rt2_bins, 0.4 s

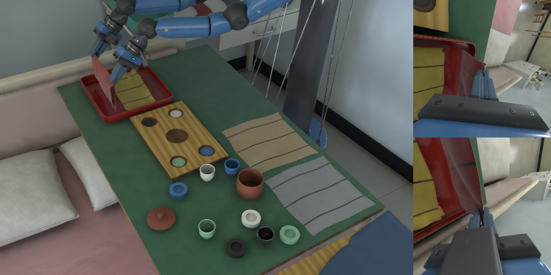R 830 -179 154, 67 2 -74, 74 3 67, 11. L 823 18 155, 67 2 -74, 74 3 67, 2. Base. Camera 1183 1352 1097, -36 -64 -67, -88 48 2

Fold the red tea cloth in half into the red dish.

0 136 128 127 128 128 128 239 136 128 126 128 126 128 254 128 128 128
